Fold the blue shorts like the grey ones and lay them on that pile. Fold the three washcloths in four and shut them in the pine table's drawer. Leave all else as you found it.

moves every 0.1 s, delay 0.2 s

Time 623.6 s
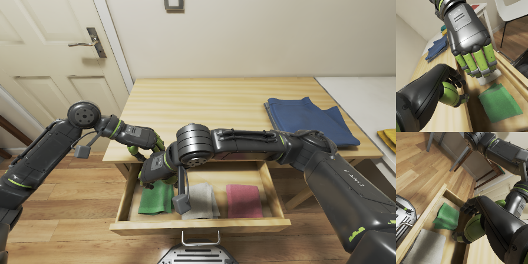C549 R476614301507599510400507507059t515510624i521584625m504584625r487585622l473586609e568584308 L460615322510599495401509492022t515473624i521435626m504436626r487435622l472433609e387596272 E500549

R537493508500508502500 L495497503507487500500i500499500m500499500
R537493511500508502500 L495498503507487501500
R537493515500508503500 L496498504506487501500
R536494518501508503500 L497497505507486500500
R536495519501508502500 L497498505507486500500
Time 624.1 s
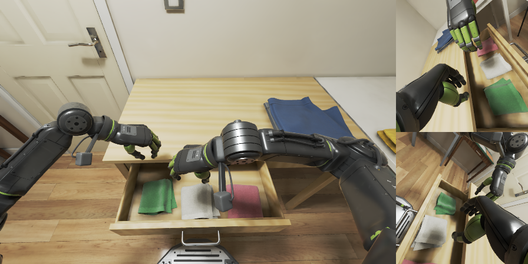C549 R496610305504599510403502523059t515510624i521584625m504584625r487585622l473587609e590583300 L456614325506600507404507473019t515470624i521436625m504436625r487435622l472433609e382594267 E500549

R535494519500508502500 L497499504507486501500
R533494519500508503500 L499499504507487501500
R532494519500508502500 L500499505507487500500
R531494519500509501500 L500499505507487498500
R530494519501510501500 L500500505508488496500
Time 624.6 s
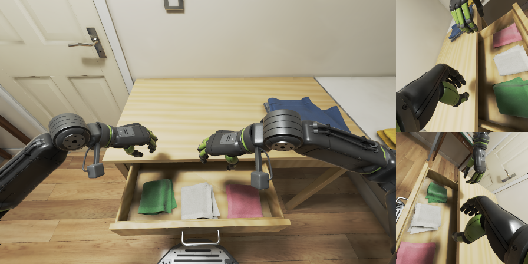C549 R516607316500599510408496539059t515510624i521584625m504584625r487585622l473587609e611578285 L454613329501598522415512449020t515470624i521436625m504436625r487435622l472433609e380595261 E500549

R529495519501509501500 L500501505508488495500
R528495519500509501500 L500501505508487495500
R527495520500509501500 L501501505508488495500
R527495521500509501500 L501501505508488495500
R526495522500509501500 L502502505508488495500
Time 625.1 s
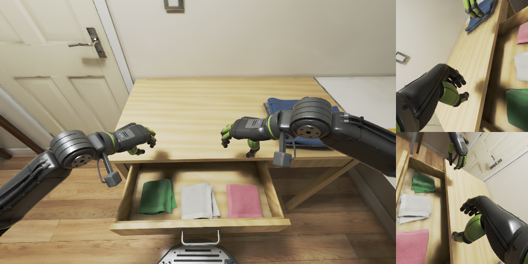C549 R530604326500599511415494552059t515510624i521584625m504584625r487585622l473587609e618574277 L454613333502594534429526434020t515470624i521436625m504436625r487435622l472433609e381599255 E500549

R526495522500510500500 L502502506508488495500
R523495520500509500500 L501501506507488495500
R519495518500507501500 L501501505506490496500
R514496514501506501500 L502502503505492497500
R510498510501504500500 L501502502504494498500
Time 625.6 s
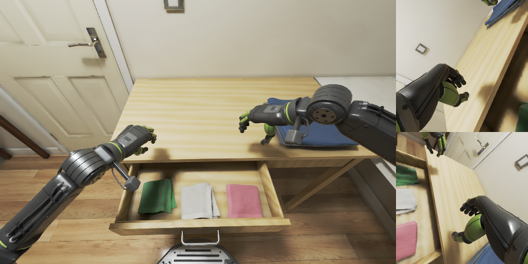C549 R544602338500599510426493566059t515510624i521584625m504584625r487585622l473587609e621571272 L455614337502588548449542425020t515470624i521436625m504436625r487435622l472433609e389611248 E500549

R505499505
R501499501500501500500 L500499500
hold
hold
hold
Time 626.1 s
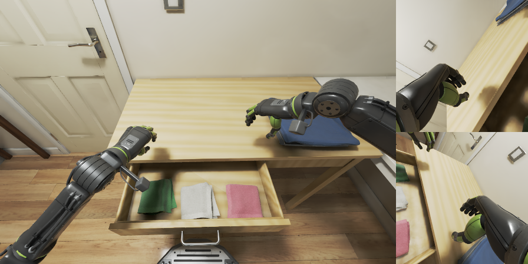C549 R549601343500599511430492571059t515510624i521584625m504584625r487585622l473587609e622571272 L455615338500585553457548423020t515470624i521436625m504436625r487435622l472433609e395616245 E500549

hold
R499499499
R498499499
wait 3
L500499497499503501500t500506500i500493500m500494500r500494500l500494500
L501499494497507503500
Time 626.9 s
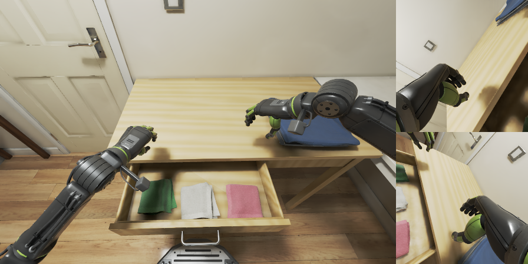C549 R549601343500599510430492571059t515510624i521584625m504584625r487585622l473587609e622571272 L455615338500585553457548423020t515470624i521436625m504436625r487435622l472433609e395616245 E500549

L501499491495510505500t500505500
L501499489494512505500
L501499489493513505500
L502500489493513506500
L502500489493513506500
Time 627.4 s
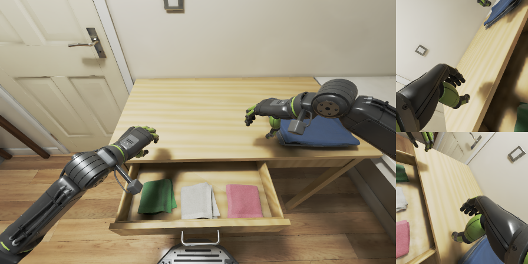C549 R549601343500599510430492571059t515510624i521584625m504584625r487585622l473587609e622571272 L456615335502588547444539427032t515476624i521429625m504430625r487429622l472427609e388609249 E500549

L503499489493514505500
L504500490493514505500
L503500490494513506500
L503500490494513505500
L504501490493514504500
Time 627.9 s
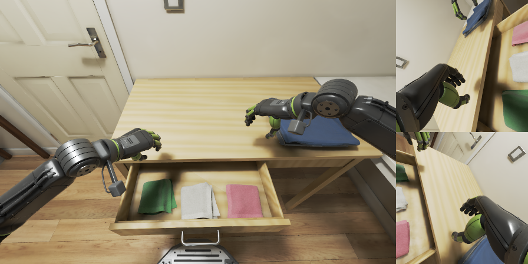C549 R549601343500599510430492571059t515510624i521584625m504584625r487585622l473587609e622571272 L458616328502594533422522442032t515476624i521429625m504430625r487429622l472427609e380597257 E500549

L504503490493515504500
L505504490494515503500
L506506490494514503500
L506507490494514502500
L505509490494515502500
